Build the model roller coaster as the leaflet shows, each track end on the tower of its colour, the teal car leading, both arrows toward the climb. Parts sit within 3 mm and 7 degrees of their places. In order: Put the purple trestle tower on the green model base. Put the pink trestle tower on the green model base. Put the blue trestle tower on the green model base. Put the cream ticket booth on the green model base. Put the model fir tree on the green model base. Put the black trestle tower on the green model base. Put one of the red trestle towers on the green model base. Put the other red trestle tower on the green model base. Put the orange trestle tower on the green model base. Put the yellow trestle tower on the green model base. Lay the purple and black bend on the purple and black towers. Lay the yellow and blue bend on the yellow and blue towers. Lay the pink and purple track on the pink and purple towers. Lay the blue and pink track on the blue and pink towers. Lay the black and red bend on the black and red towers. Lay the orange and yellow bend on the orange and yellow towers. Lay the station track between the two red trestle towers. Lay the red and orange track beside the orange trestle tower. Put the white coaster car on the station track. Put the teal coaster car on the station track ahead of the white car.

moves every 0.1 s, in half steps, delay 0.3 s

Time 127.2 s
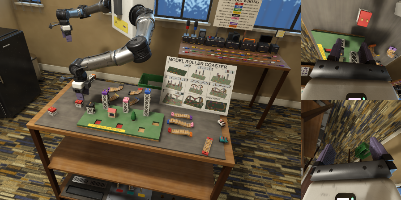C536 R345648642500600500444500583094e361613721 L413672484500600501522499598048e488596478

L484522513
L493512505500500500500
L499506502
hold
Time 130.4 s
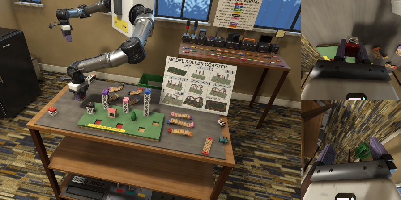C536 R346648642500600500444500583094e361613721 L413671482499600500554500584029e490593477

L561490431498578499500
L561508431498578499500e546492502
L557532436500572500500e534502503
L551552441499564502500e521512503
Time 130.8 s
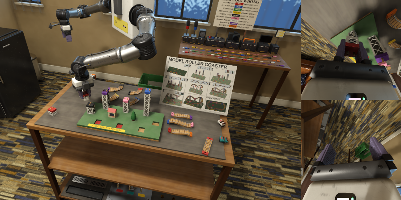C536 R345648642500600500444500583094e361613721 L424662469500600500587500549029e503589477

L543570453500554500500e510522503
L534574463500546500500e496524502
L522564474499532502500
L516548482499520502500
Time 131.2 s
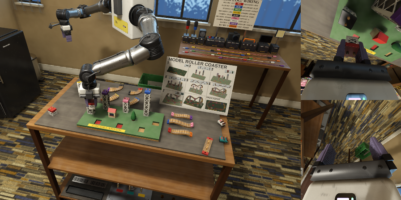C536 R346648642500600500444500583094e361613721 L436669456500600500600500502029e508591478

L508530491
L503516497
L500506500
hold
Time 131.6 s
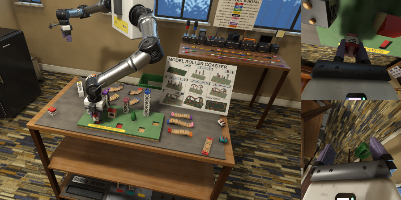C536 R346648642500600500444500583094e361613721 L440681451500600500598500481029e506595478

hold
L500500500500502500500
hold
hold
hold
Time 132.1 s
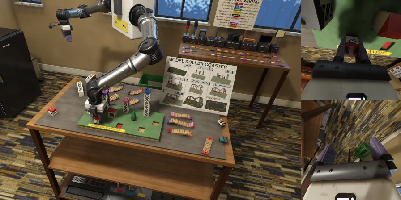C536 R346648642500600500444500583094e361613721 L441683451500600500598500481029e506595478

L498502499503500500500
L498506499
L498510499
L500512500
L500514500
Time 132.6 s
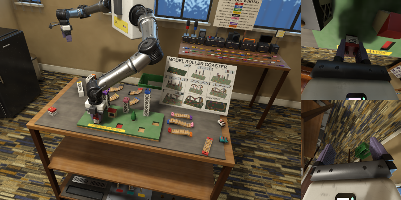C536 R346648642500600500444500583094e361613721 L441683451500600501598501480029e505596478

L500514500
L500512500
hold
hold
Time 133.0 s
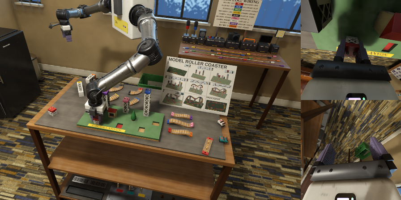C536 R346648642500600500444500583094e361613721 L440686451500600502598501480029e504597478

hold
hold
hold
L501502498500500500511
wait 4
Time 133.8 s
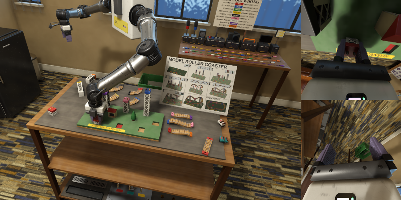C536 R346648642500600500444500583094e361613721 L440687451500600501598500480029e504597478

hold
hold
L500500500
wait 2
L500490500
L500478500500500500514
L497456500
L489440504500502500500
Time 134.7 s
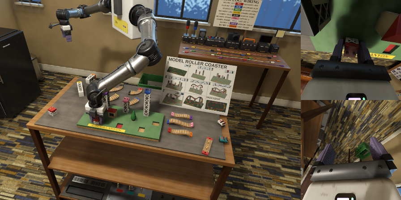C536 R346648642500600500444500583094e361613721 L441687451500600501598500480040e504597478

L469438508499504502500
L446450514496508502500
L418476522492512503500e446492496
L399496529490514505500e423500497
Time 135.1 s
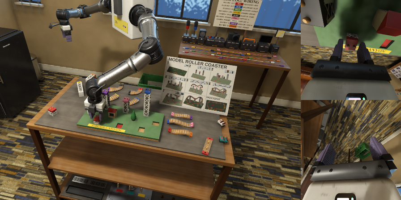C536 R346648642500600500444500583094e361613721 L439677451500600501598501480040e507593478

L389508531490514505500
L387510530492516503500
L387512530489516504500
L386512531489516504500
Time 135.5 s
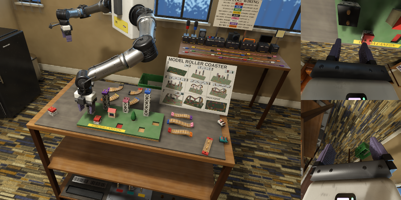C536 R345648642500600500444500583094e361613721 L422673456497600496596502472054e493593477

L388512533489516504500
L390510530489516504500e405512531
L397510528489514504500e406510536
L405510524492512503500
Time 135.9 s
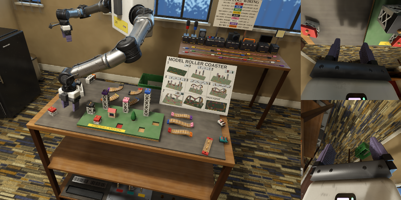C536 R346648642500600500444500583094e361613721 L398675462494599489592501461054e472597481

L429512518493510502500
L454512513496506502500
L479512506
L493510502
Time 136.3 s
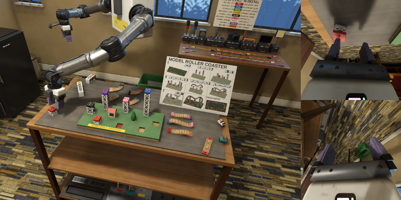C536 R345647642500600500444500583094e361613721 L377677468490598484588501452054e455600489

L498504499497500500500
hold
hold
hold
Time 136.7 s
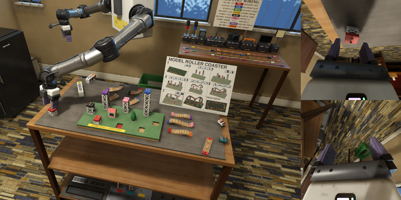C536 R346648642500600500444500583094e361613721 L373680469490598483587500450054e452602491

hold
L501508498
L501516498
L500530500
L499538502500500500489
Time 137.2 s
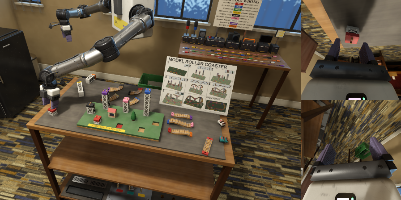C536 R346648642500600500444500583094e361613721 L373680468490598481587500450054e452602491

L500540500
L500532500
L500518500
hold
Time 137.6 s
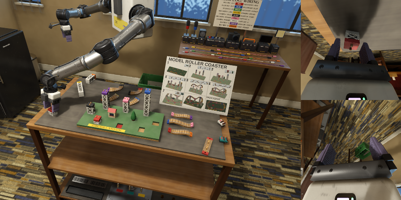C536 R346648642500600500444500583094e361613721 L373687468490598482587500450048e450607493

hold
L500500500500500500460
L500500500500500500460
L500500500500500500464
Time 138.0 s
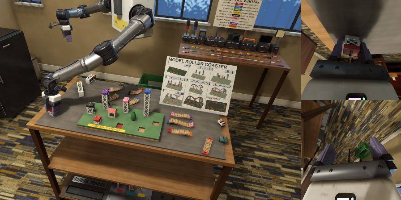C536 R346648642500600500444500583094e361613721 L373689469490598482587500450043e449608494

hold
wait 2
L504492498500498500500
L513482498502494501500
L532466490502482501500
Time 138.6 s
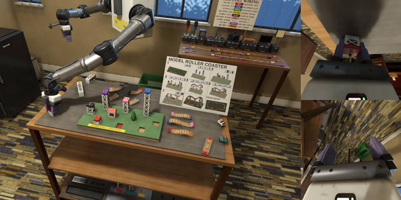C536 R346648642500600500444500583094e361613721 L373689468490598482587500450035e449608494

L557458486504468501500e554460459
L586452476508452499500
L607452473511440499500
L620452471508434499500
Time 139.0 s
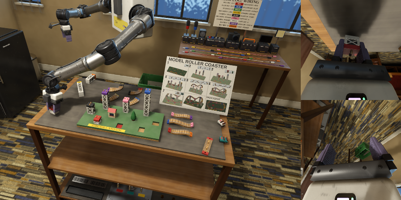C536 R345647642500600500444500583094e361613721 L379683467491598481592501461035e456603489

L623456471507434498500
L621460469507432498500
L623468471507430498500e603472481
L625480470505430497500e600476488
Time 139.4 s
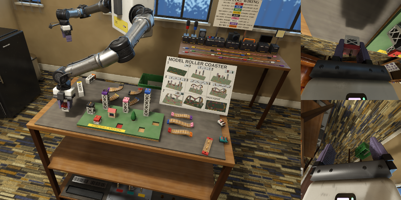C536 R346648642500600500444500583094e361613721 L403673461498599485600502505035e478596480

L628492470504430495500e599484495
L630500469501428493500e594488501
L627508469500428494500
L624518469497430495500
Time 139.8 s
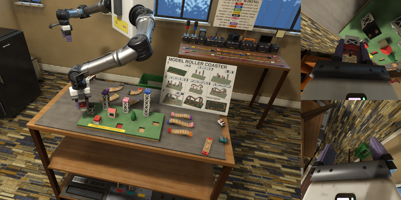C536 R346648642500600500444500583094e361613721 L428669455506599490585500552035e499591477

L623528471495432493500
L613538473497438492500
L597544475495446493500
L571542482495460496500
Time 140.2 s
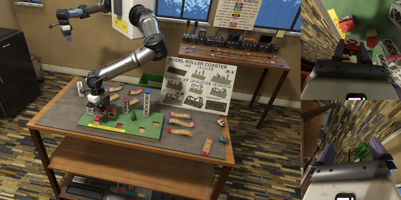C536 R346648642500600500444500583094e361613721 L454672449515599493549499587035e516590479

L546536489497474497500
L521524494498488499500
L507516498
L500506500500500500500
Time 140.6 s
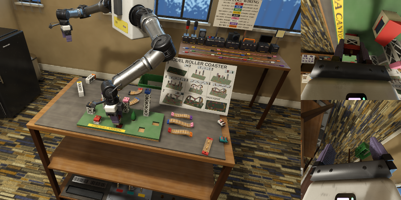C536 R346648642500600500444500583094e361613721 L470680446520598496521500598035e522592480

L500502500
hold
hold
hold
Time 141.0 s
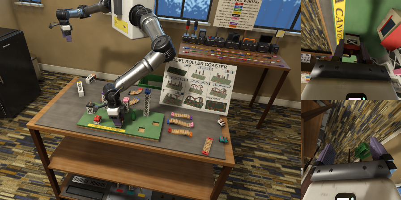C536 R346648642500600500444500583094e361613721 L471683445520598496519500598035e522593480

hold
L499502502500498497500
L499506502
L500510500
L501514498
L500514500
L500512500
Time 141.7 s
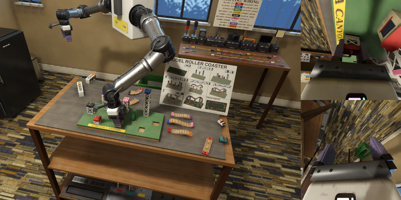C536 R345648642500600500444500583094e361613721 L471683445521598496518500598035e520593480

L500510500
hold
L500502500
hold
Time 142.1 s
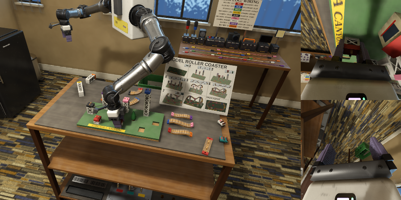C536 R345648642500600500444500583094e361613721 L471686445521598496518500598035e519594480

hold
hold
L500502500500500500511
hold
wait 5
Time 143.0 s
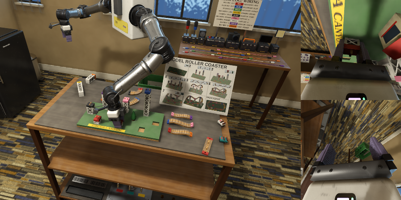C536 R346648642500600500444500583094e361613721 L471686445521598497518500598039e519595480

hold
L500478500
L500456500
L501444498
L500448500
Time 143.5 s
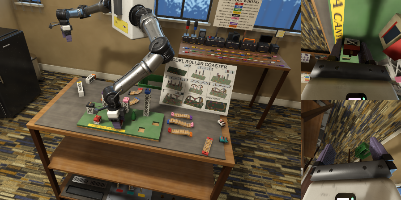C536 R346648642500600500444500583094e361613721 L471686445521598496518500598046e520594480

L500466500e511482502
hold
hold
hold
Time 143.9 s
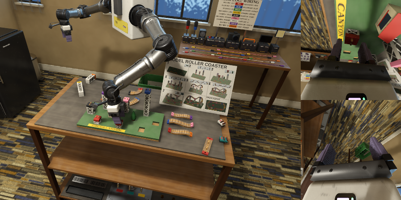C536 R346648642500600500444500583094e361613721 L471676445521598496518500598046e524590481

B499501500
B494507500
R501500498 B484517500
B472527500
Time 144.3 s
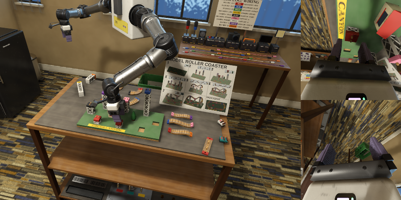C536 R346648642500600500444500583094e361613721 L471675445521598496518500598046e524590481

B463536500
B459541499
B460540499
B464535500
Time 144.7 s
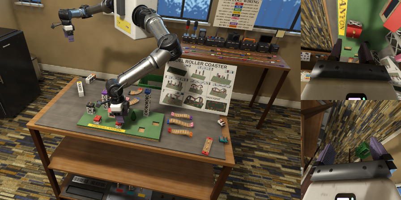C536 R359647639500600500444500583094e375613718 L484675443521598497518499598046e537590478

B473527500
B484516500
hold
hold
